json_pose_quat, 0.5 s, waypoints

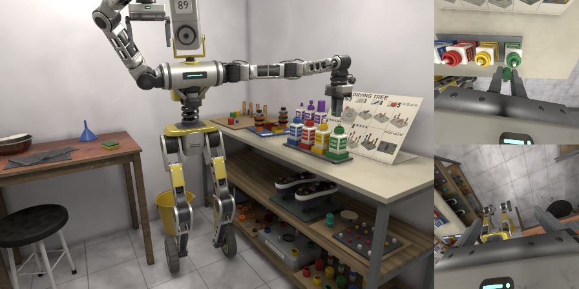R 406 -225 1291, 0 0 -100, 0 -100 0, 110. L 476 515 989, 0 0 -100, 100 -6 0, 19. Base. Camera 1408 -345 1231, -90 31 -30, 33 94 -4
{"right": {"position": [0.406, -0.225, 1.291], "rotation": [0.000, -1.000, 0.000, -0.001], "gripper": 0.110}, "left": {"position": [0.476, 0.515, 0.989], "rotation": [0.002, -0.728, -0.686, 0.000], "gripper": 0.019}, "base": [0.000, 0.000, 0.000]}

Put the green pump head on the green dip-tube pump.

{"left": {"position": [0.492, 0.524, 0.976], "rotation": [0.001, -0.664, -0.748, -0.004], "gripper": 0.000}}
